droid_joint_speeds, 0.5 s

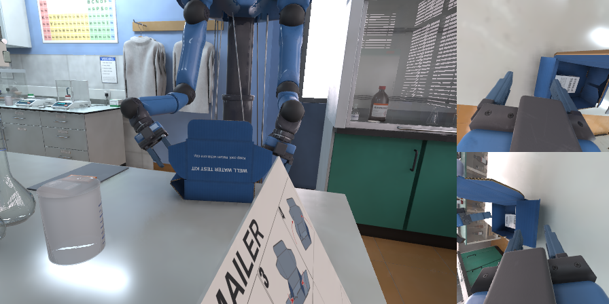R joints 28 11 80 46 -85 -32, 541 -275 905, 41 60 -69, 18 -79 -58, 46. L joints -11 21 68 17 -72 5, 599 51 869, 23 -33 -91, -10 -94 32, 81. Torso joints 779. Base. Camera 1396 -112 1167, -96 4 -26, 4 100 3

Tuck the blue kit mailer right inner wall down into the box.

[0.19, -0.02, -0.54, 0.79, 0.34, 0.08, 0.51, 0.00, 0.00, 0.00, 0.00, 0.00, 0.00, 0.15, 0.000, 0.000, 0.000, 0.000]
